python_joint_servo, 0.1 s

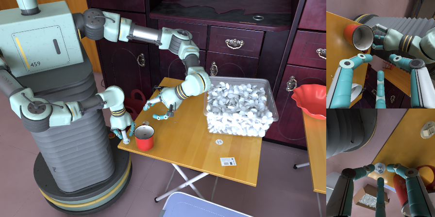R joints 65 -19 -105 84 -142 93 -150, 289 219 577, 0 8 -100, 65 76 6, 33, tips 0 -24 147, 21 12 147, -21 12 147. L joints 50 68 -57 91 -100 125 -110, 337 336 735, -47 -61 -64, 20 -78 60, 46, tips 0 31 147, 27 -16 147, -27 -15 146. Torso joints 187. Camera 1108 68 1410, -71 29 -64, 41 91 -3
right.servo_j([1.139, -0.332, -1.824, 1.464, -2.480, 1.624, -2.613])
right.gripper.move(0.033)
right.move_thumb(0.000, -0.024, 0.147)
right.move_index(0.021, 0.012, 0.147)
right.move_middle(-0.021, 0.012, 0.147)
left.servo_j([0.865, 1.179, -0.993, 1.592, -1.748, 2.178, -1.917])
left.gripper.move(0.046)
left.move_thumb(0.000, 0.031, 0.147)
left.move_index(0.027, -0.016, 0.147)
left.move_middle(-0.027, -0.015, 0.146)
torso.move(0.187)

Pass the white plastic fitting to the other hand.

right.servo_j([1.122, -0.331, -1.836, 1.448, -2.486, 1.608, -2.610])
right.gripper.move(0.024)
right.move_thumb(0.000, -0.018, 0.147)
right.move_index(0.017, 0.010, 0.147)
right.move_middle(-0.017, 0.010, 0.147)
left.move_index(0.026, -0.015, 0.147)
left.move_middle(-0.026, -0.015, 0.146)
